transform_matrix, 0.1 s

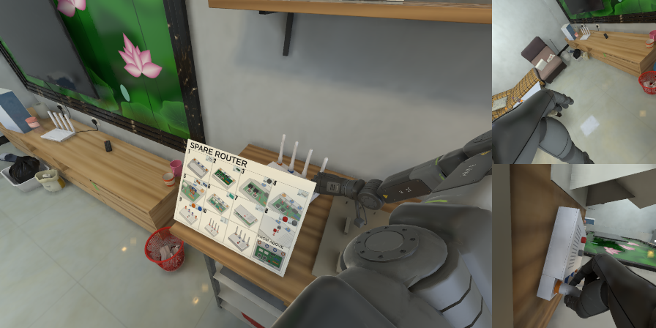R 304 -629 62, 61 -56 -56, 68 73 1, 4, tips 15 33 124, 16 59 126, 6 44 68, -10 40 60, -21 40 54. L 295 417 426, 0 0 -100, -98 -17 0, 96, tips 15 12 123, 21 -106 124, 4 -106 125, -13 -107 122, -28 -104 102. Base. Head -39 40. Camera 65 -55 638, 58 -48 -66, -63 -77 1
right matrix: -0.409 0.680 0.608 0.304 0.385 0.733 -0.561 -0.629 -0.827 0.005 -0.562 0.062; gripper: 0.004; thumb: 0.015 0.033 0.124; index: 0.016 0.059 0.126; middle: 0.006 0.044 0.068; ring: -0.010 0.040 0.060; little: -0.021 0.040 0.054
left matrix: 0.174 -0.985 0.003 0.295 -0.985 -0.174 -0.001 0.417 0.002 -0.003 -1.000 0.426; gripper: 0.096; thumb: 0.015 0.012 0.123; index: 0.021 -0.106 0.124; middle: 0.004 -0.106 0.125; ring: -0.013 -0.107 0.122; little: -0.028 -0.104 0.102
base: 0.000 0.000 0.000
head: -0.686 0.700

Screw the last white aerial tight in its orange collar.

right matrix: -0.400 0.696 0.596 0.304 0.394 0.718 -0.574 -0.628 -0.828 0.006 -0.561 0.062; gripper: 0.000; thumb: 0.019 0.065 0.110; index: 0.021 0.029 0.111; middle: 0.007 0.044 0.065; ring: -0.010 0.041 0.057; little: -0.021 0.040 0.053
left matrix: 0.174 -0.985 0.003 0.295 -0.985 -0.174 -0.002 0.417 0.002 -0.002 -1.000 0.426
